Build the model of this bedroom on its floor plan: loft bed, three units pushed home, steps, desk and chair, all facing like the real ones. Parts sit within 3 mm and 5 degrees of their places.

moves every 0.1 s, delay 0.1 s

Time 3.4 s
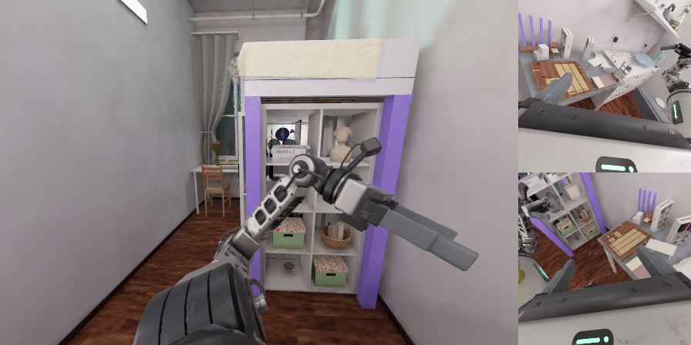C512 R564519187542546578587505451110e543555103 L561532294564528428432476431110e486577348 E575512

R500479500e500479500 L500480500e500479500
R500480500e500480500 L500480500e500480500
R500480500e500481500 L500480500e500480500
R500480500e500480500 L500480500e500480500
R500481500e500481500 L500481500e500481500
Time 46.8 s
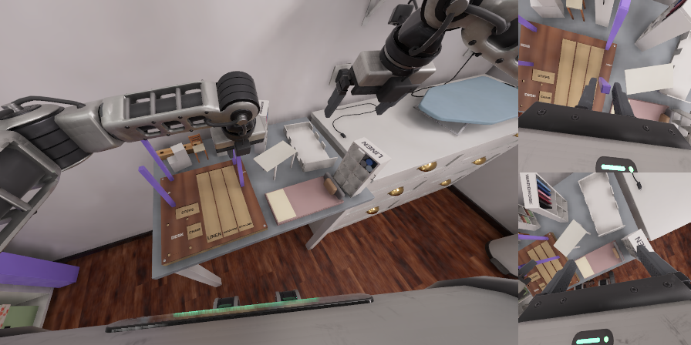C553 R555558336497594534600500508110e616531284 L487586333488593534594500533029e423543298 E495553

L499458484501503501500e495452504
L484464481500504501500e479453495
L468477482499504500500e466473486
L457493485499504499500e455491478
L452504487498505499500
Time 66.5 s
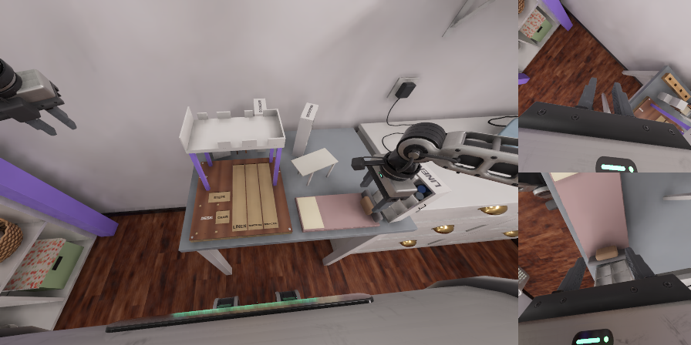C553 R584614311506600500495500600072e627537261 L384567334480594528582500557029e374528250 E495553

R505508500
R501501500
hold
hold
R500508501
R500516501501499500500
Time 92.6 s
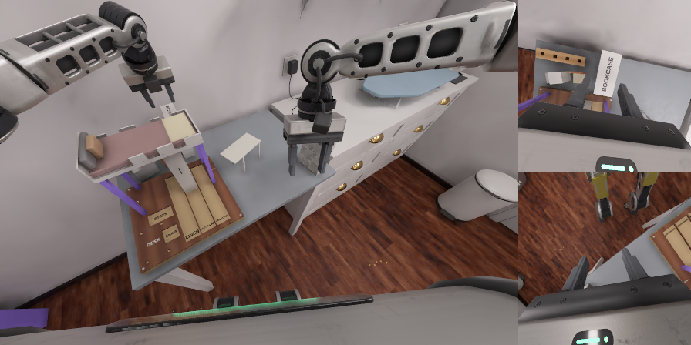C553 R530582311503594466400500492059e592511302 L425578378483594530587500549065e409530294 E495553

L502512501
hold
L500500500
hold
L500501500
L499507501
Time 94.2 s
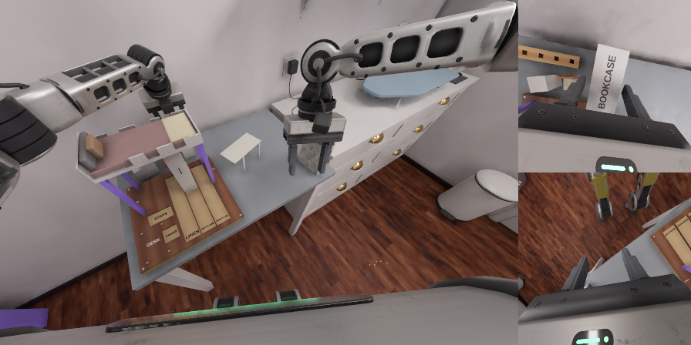C553 R530582311503594466400500492059e592511302 L425595381483594530587500549066e414538295 E495553

L500500500500500500460
L500500500500500500490
L500500500500500500490
L500500500500500500490
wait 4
L500485499
L500468499
L501454499
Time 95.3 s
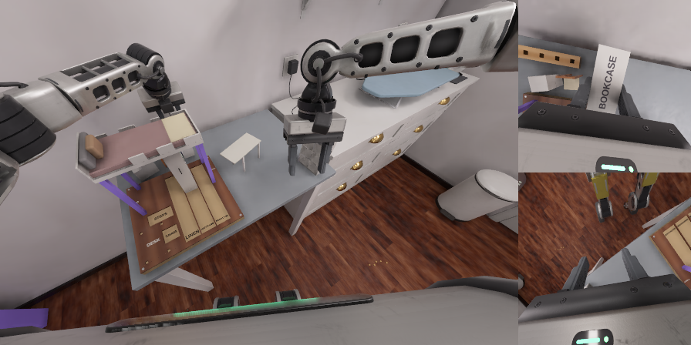C553 R530582311503594466400500492059e592511302 L425592380483594529587501549044e413537295 E495553

L501448498
L501445498
L501446498
L501446498
L502446497
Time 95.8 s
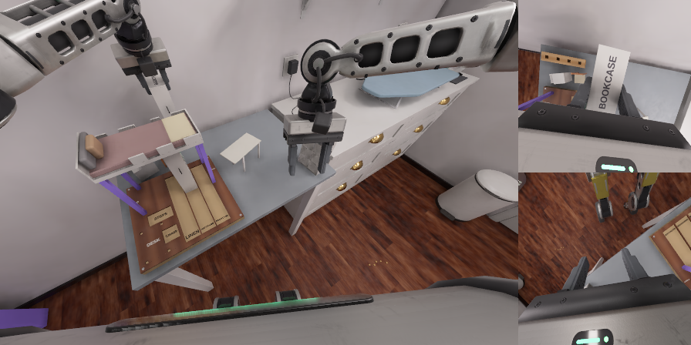C553 R530582311503594466400500492059e592511302 L426564379483594530587500549044e412524295 E495553

L504447494
L506448490
L510451484
L515455478
L520461471500499500500
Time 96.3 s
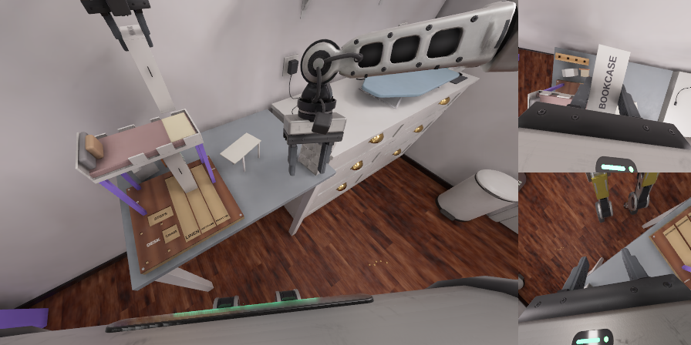C553 R530582311503594466400500492059e592511302 L429535374483594530587500549044e416510295 E495553

L524468466e491483489
L527477462500499500500e488479485
L528484458e487476481
L530490456e490476481
L531495456500499499500e493474480
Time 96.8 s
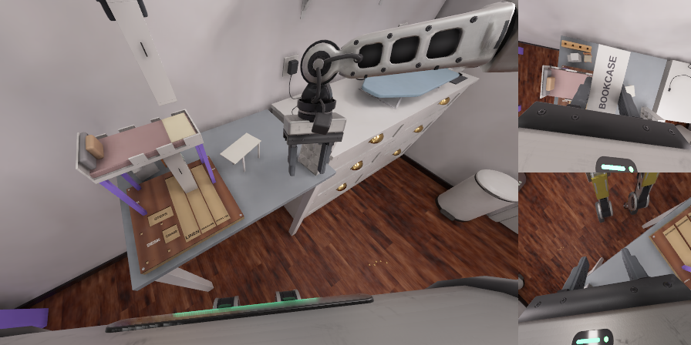C553 R530582311503594466400500492059e592511302 L442519355482594530587500550044e410498287 E495553

L531498456e497472479
L531500456e500476483
L531505456e501485489
L529512457499499500500e502492495
L526522461e502497499
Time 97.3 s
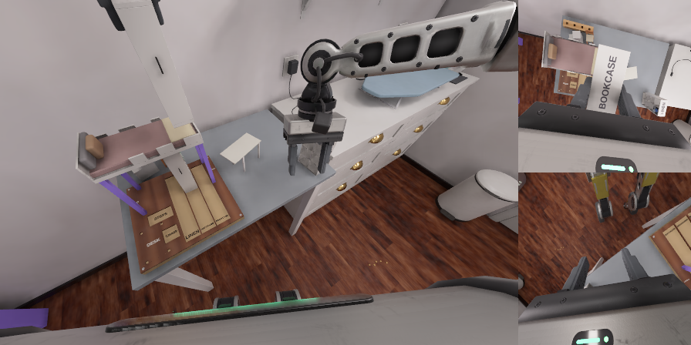C553 R530582311503594466400500492059e592511302 L459518331483594531586500550044e409486278 E495553

L522532466
L516542473
L509549482
L503552490
L499553495500499499500
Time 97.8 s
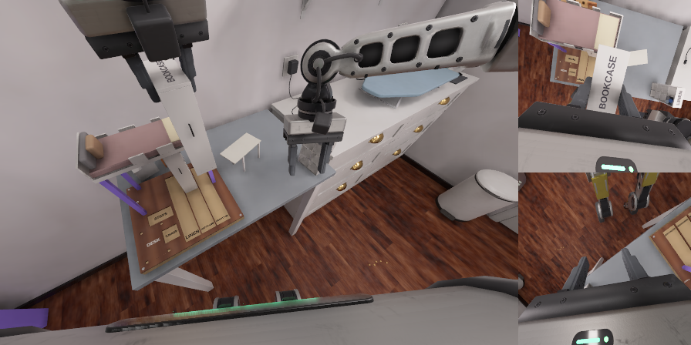C553 R530582311503594466400500492059e592511302 L469537314482594530586500551044e409488280 E495553

L497553499
L496553500
L496553500
L496552501
L495546503
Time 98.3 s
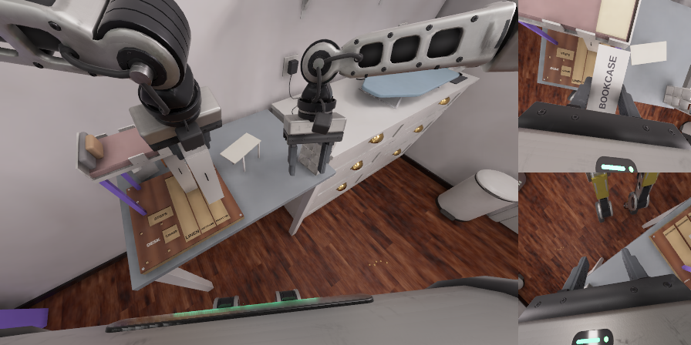C553 R530582311503594466400500492059e592511302 L467567313482594530585499552044e407501287 E495553

L495539504
L496528504
L497517504
L498509504
L498505503
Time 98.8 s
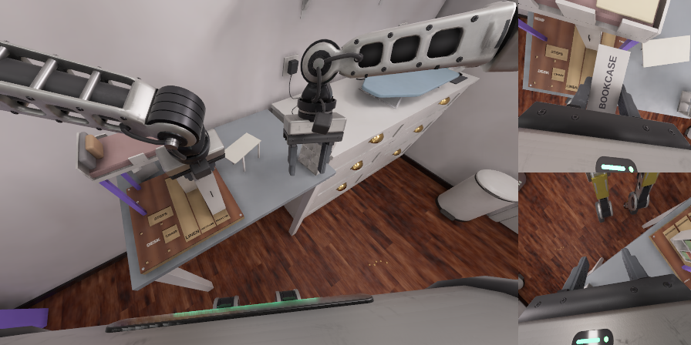C553 R530582311503594466400500492059e592511302 L465587315483594530585499552044e407512291 E495553

hold
hold
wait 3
L500500500
L499501499
L499503499
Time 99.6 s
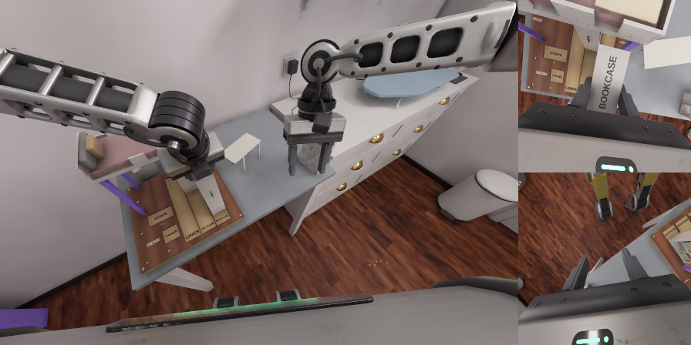C553 R530582311503594466400500492059e592511302 L465588316482594530585499552044e407513291 E495553

L500504500
L500504500
L500504500
hold
hold
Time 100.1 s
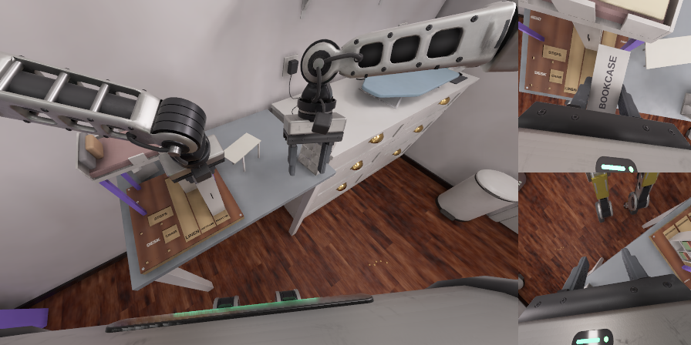C553 R530582311503594466400500492059e592511302 L464590316482594530585499552044e407514291 E495553

L497500505
L493499512
L490499517
L488500518
L488500518
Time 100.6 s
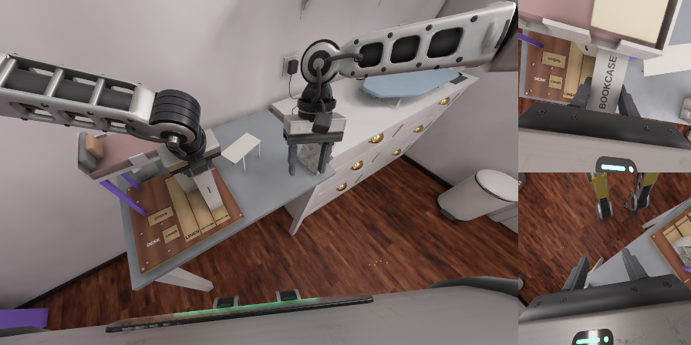C553 R530582311503594466400500492059e592511302 L461590321483594530585499552044e405514290 E495553

L490500516500500500522e496499497
L494500510e500497499
hold
hold
hold
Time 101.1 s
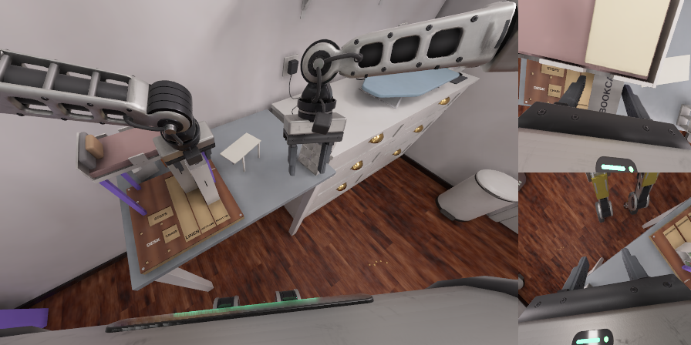C553 R530582311503594466400500492059e592511302 L458590327483594530585499552066e403514288 E495553

hold
hold
L509497487
L518495473
L523496465502500502500
L523502463505501504500
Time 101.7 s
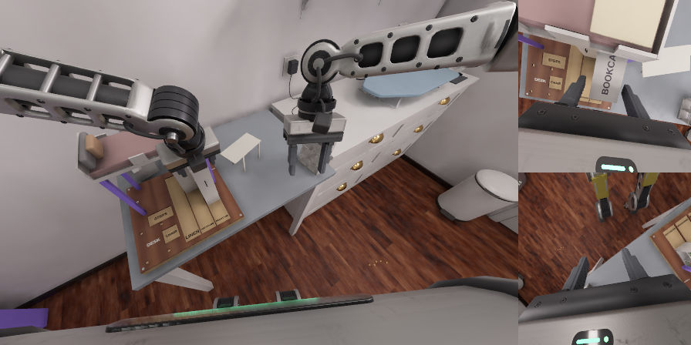C553 R530582311503594466400500492059e592511302 L463589319482594530585499552066e405513290 E495553

L515519471510500507500
L505534483514500509460e540519522
L501541492515500509460e541527520
L499543499515500509460
L497545507515500509473
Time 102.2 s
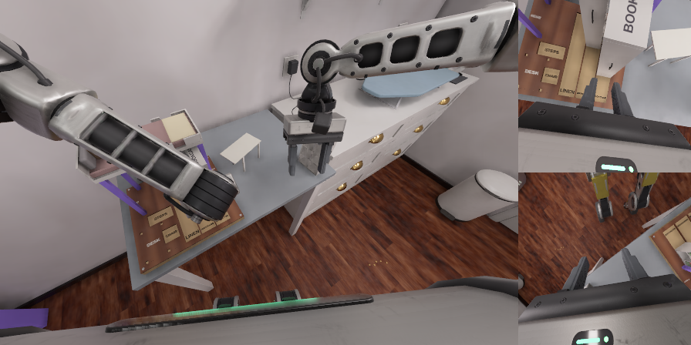C553 R530582311503594466400500492059e592511302 L468604308469581551586500552026e424521300 E495553

L495543515515500509500
L492530520510500506500
L488515523505500503500e492514497
L486505524e482505496
L486502523e479499496
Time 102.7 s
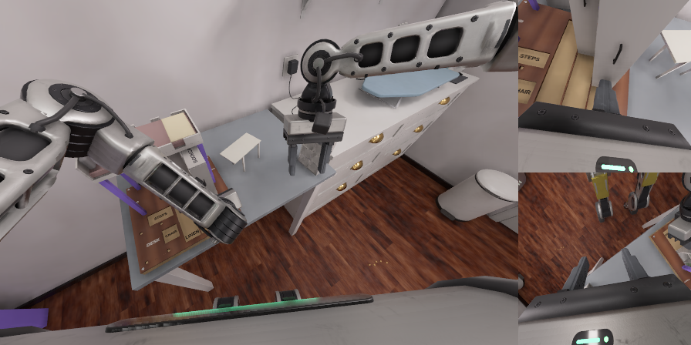C553 R530582311503594466400500492059e592511302 L464620318461565565585500552000e434538302 E495553

L486499523e479499495
L486500522e481499495
L487500520e487495497
L489500517
L493500512
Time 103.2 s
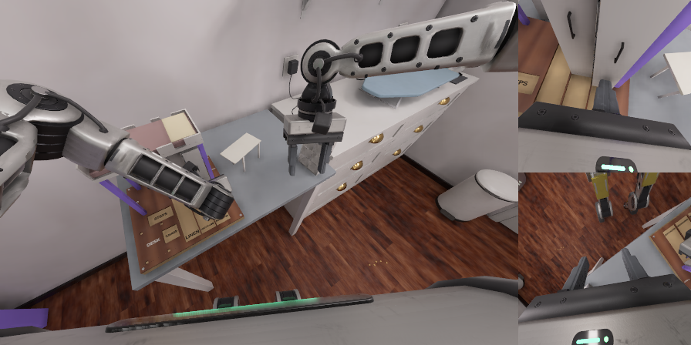C553 R530582311503594466400500492059e592511302 L456620330461566564586500552000e424537300 E495553

L495499509
hold
hold
L500500500
hold
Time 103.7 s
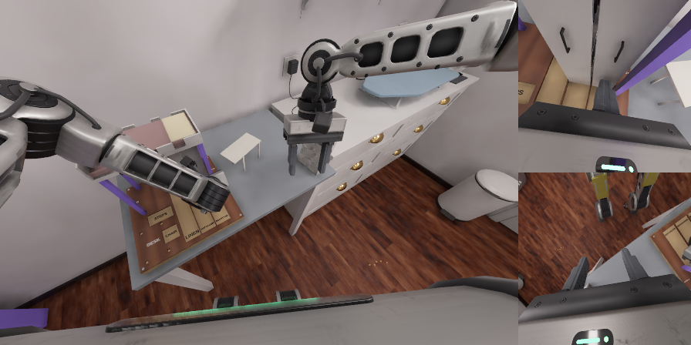C553 R530582311503594466400500492059e592511302 L455620333461566564586500552000e422536299 E495553

hold
hold
R502499504500510500506 L505495489
R504499509500521500500 L509488479499500500500
R506498511499528500500 L506473480498500499500
R506498513499531500500 L498460486497500498540e485470497
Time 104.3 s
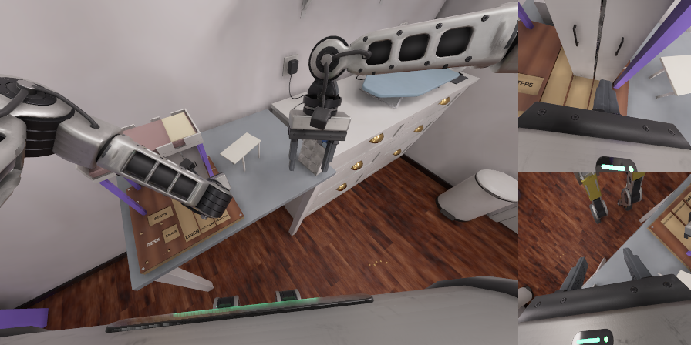C553 R531581313496594466401500513065e594511300 L457616327461567564586500552000e423535299 E495553

R506498514500532500500 L494453489497500498540e481462493
R506498514500532501500 L494452489497500498540
R506497514499532501500e515499488 L494452489496500498526
R506497515499532500500e513496488 L493453489496500498500
R507498516500532500500 L492453490496499499500
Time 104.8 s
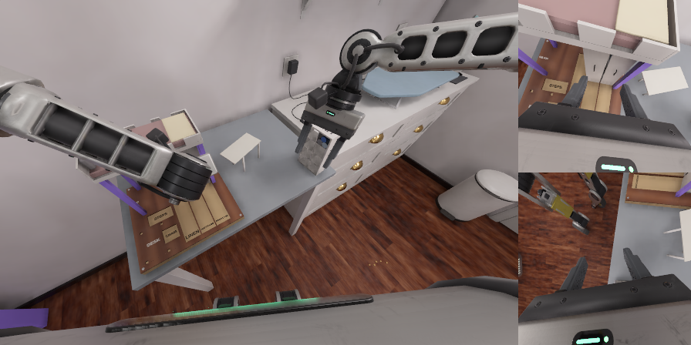C553 R534580321476593473427500568065e603512294 L454590320465572560586500551060e412517294 E495553

R510498517500532501500 L490453492496499498500
R515498522500531501500 L482457498495500497500e467474466
R520497527500531500500 L473464505493500496500e464483460
R525498532500532500500 L466475513492500495500e462496458
R528499533500532501500 L460485519491500495500e466505461
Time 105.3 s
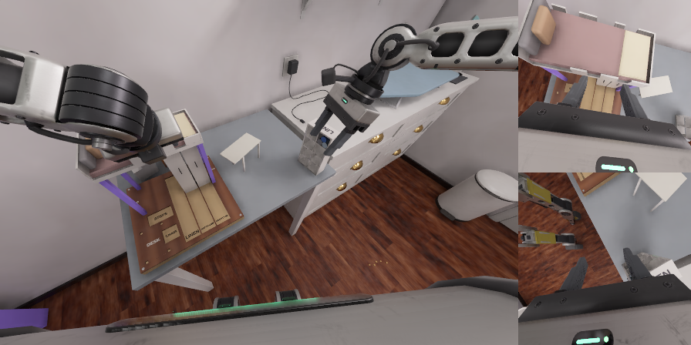C553 R543579334464593492480500598065e610512288 L444567319469580552586500551060e396503278 E495553

R526501529500532501500 L458489521491500495500
R521503524501532500500 L457489519492500495500
R515505518501532500500 L457487517493500496500
R511506514500532500500e505505495 L457485516493500497500
R510507512500532501500e505506495 L457483514494500497500
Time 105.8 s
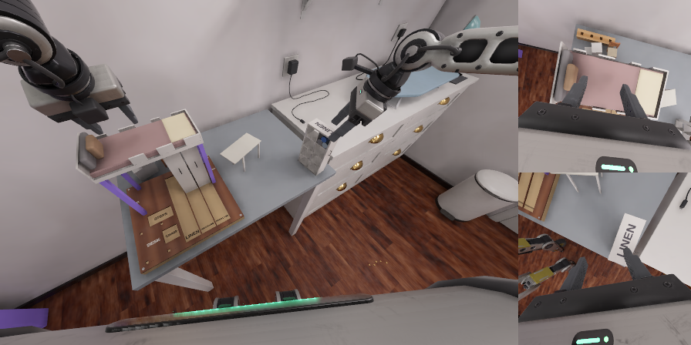C553 R555580347465592515541500591065e615512282 L420560330477590538586500551060e381507260 E495553

R510507512501531501500e504505496 L458483512494500497500
R508505509501527500500e501502499 L464486509495500497500
R506504507500521500500 L474489507497500498500
R503502504500512500500 L486494504
hold
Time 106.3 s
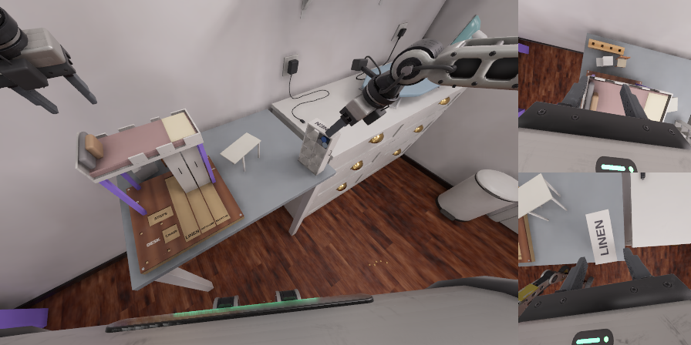C553 R559583352476592531579500561065e616514281 L402552335483594530586500551060e379508255 E495553

hold
hold
R500501499500499500500 L500500500499500500500
R499501498
hold
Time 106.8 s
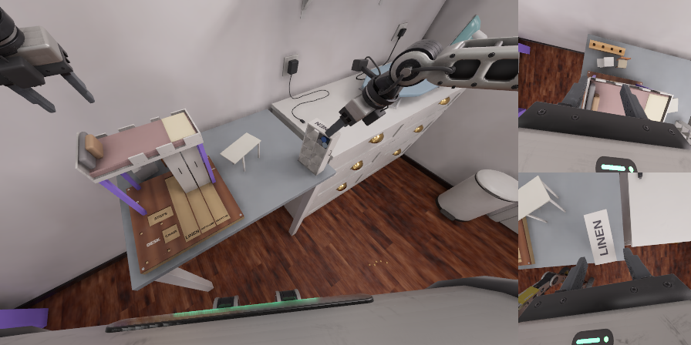C553 R559583352476592531579500561065e616514281 L401552335482594529586500551060e379508255 E495553

hold
hold
R499507501
R497514503
R497518504
R497518504
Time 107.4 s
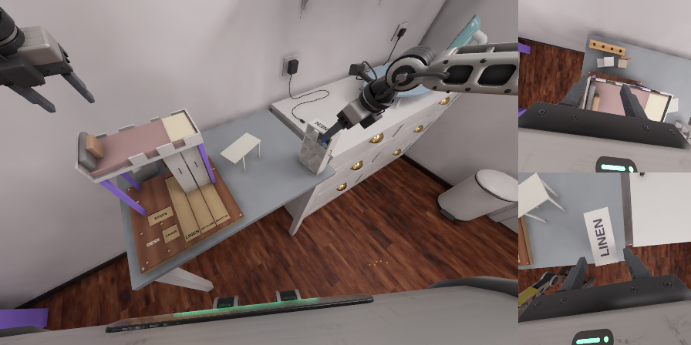C553 R558586353476592531579500561065e615515283 L401552335482594529586500551060e379508255 E495553

R497517503e498510505
R498514503e499512504
R499508502e499505502
Re499500501
hold
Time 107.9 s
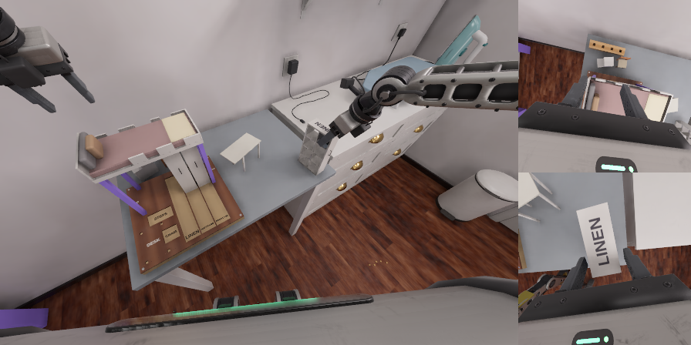C553 R557594354476592531579500561065e613519285 L401552335482594529586500551060e379508255 E495553

R500500500500500500460
R501501500500500500460
R500500500500500500460
R500500500500500500490
R500500500500500500490
R500500500500500500490
hold
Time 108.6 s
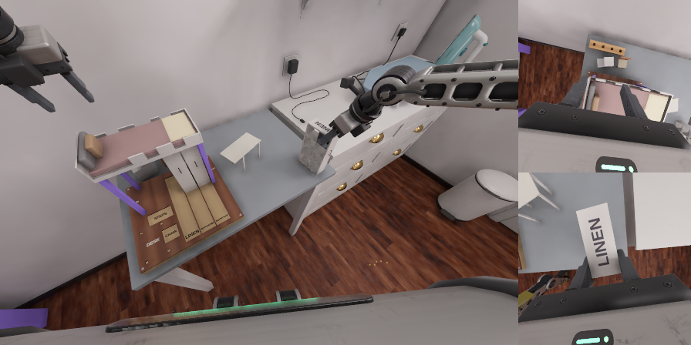C553 R557594354476592531579500561044e614519285 L401552335482594529586500551060e379508255 E495553

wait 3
R495491493
R488484486
R478488476501501500500
R470497466500502500500
R466501462500502500500
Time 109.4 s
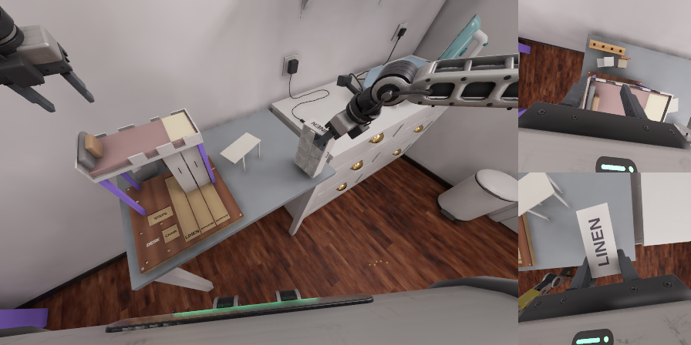C553 R550590346477592532580500560044e614517284 L401552335482594529586500551060e379508255 E495553

R464500463500502500500
R463499465500502500500
R461498466499502501500e481493519
R459497469499502501500e473492524
R458496471500502500500e466493527
